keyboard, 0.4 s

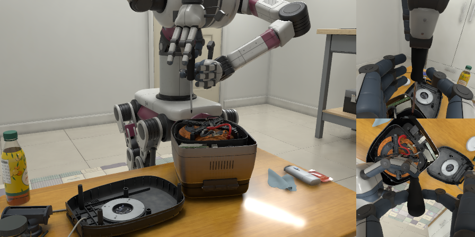R 39 83 968, 0 100 0, -47 0 -88, 18, tips 0 -19 128, 23 88 140, 0 16 131, -23 84 142. L 42 131 974, -47 -2 -88, -88 0 47, 35, tips 0 28 144, 23 -25 147, 0 -24 146, -23 -22 146. Camera 477, 0 26 97, 100 -1 0

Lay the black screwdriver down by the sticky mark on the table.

R> x15 thumb 0 -10 7 index 0 -3 2 middle 0 13 13 ring 0 -7 3 L> d3 w5 z5 thumb 0 -3 1
